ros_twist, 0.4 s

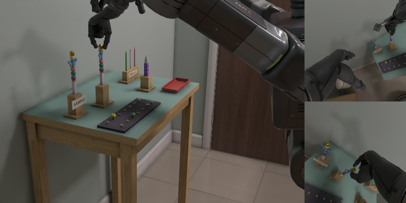R 666 -195 215, 0 0 -100, 99 -17 0, 9, tips 14 30 124, 17 65 125, 7 44 74, -10 40 66, -22 41 59. L 501 54 377, 0 0 -100, -100 0 0, 96, tips 15 12 123, 21 -106 124, 4 -106 125, -13 -107 122, -28 -104 102. Camera 155 1012 507, 24 -90 -36, -96 -26 1

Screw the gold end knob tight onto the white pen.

right_twist: {linear: {x: 0.000, y: 0.000, z: 0.000}, angular: {x: 0.00, y: 0.00, z: 0.00}}
right_gripper: {position: 0.000}
right_thumb: {thumb_x: -0.013, thumb_y: 0.022, thumb_z: 0.001}
right_index: {index_x: 0.015, index_y: -0.021, index_z: -0.001}
right_middle: {middle_x: 0.000, middle_y: 0.000, middle_z: 0.000}
right_ring: {ring_x: 0.000, ring_y: 0.000, ring_z: 0.000}
right_little: {little_x: 0.000, little_y: 0.000, little_z: 0.000}
left_twist: {linear: {x: 0.000, y: 0.000, z: 0.000}, angular: {x: 0.00, y: 0.00, z: 0.00}}
left_gripper: {position: 0.096}
left_thumb: {thumb_x: 0.000, thumb_y: 0.000, thumb_z: 0.000}
left_index: {index_x: 0.000, index_y: 0.000, index_z: 0.000}
left_middle: {middle_x: 0.000, middle_y: 0.000, middle_z: 0.000}
left_ring: {ring_x: 0.000, ring_y: 0.000, ring_z: 0.000}
left_little: {little_x: 0.000, little_y: 0.000, little_z: 0.000}
